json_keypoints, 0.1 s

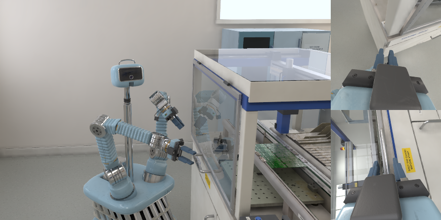R 605 -206 852, 99 -1 -14, -14 -15 -98, 40. L 305 111 859, 69 19 -70, 26 -97 0, 16. Camera 1428 -1399 1506, -61 74 -28, 77 63 0
{"right": {"points": [486.6, -204.5, 869.0, 609.7, -201.1, 881.4, 601.1, -209.9, 822.5]}, "left": {"points": [223.0, 89.2, 943.3, 309.8, 94.3, 858.7, 300.6, 128.6, 858.8]}}

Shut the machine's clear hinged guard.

{"right": {"points": [448.4, -205.7, 874.8, 571.5, -202.4, 886.7, 562.8, -211.1, 827.8]}, "left": {"points": [223.0, 89.3, 943.2, 309.9, 94.4, 858.7, 300.7, 128.7, 858.9]}}
